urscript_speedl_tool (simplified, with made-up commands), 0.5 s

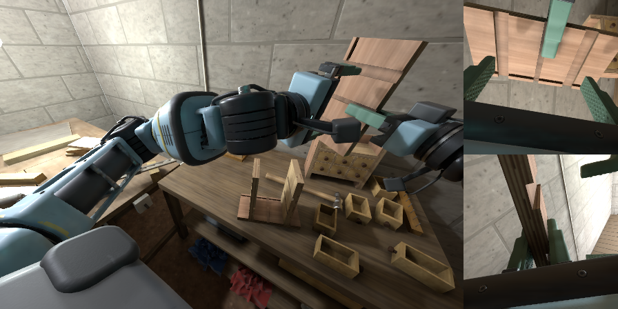R 261 105 317, -35 -8 93, -93 -6 -35, 18. L 198 91 304, 84 4 54, -11 99 10, 110. Base. Head 31 34. Camera 1330, 0 57 82, 100 0 0

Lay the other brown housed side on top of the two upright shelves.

right: speedl(in_tool([0.018, 0.013, 0.007, 0.05, 0.07, -0.23]), a=5)
right: rq_move(255)
left: speedl(in_tool([-0.064, 0.024, -0.066, -0.01, 0.41, 0.55]), a=5)
left: rq_move(0)
set_base([0.000, 0.000, 0.000])
set_head([0.00, 0.00])
